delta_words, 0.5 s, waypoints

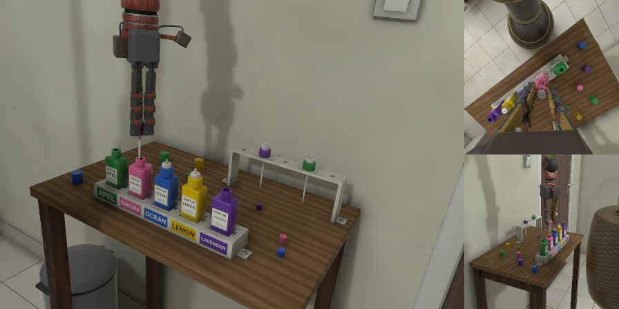R -163 237 713, -1 100 -1, -42 0 91, 25. Base. Camera 433, 3 38 93, 100 -9 0

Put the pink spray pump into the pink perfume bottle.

R left 1 down 60 cw 29 tipright 1 close 10
